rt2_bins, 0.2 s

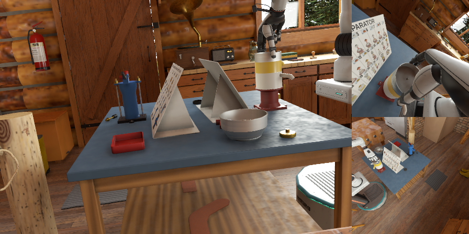R 482 2 997, 0 -1 -100, -3 -100 1, 134, tips 22 -11 176, 34 144 178, 9 144 178, -14 58 93, -31 56 83. Base. Camera 1053 1455 1097, -7 -97 -23, -99 10 -11

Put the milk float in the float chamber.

0 128 128 132 128 128 128 5 128 128 128 128 128 128 128 128 128 128 127 129 128 128 128 128 128 128
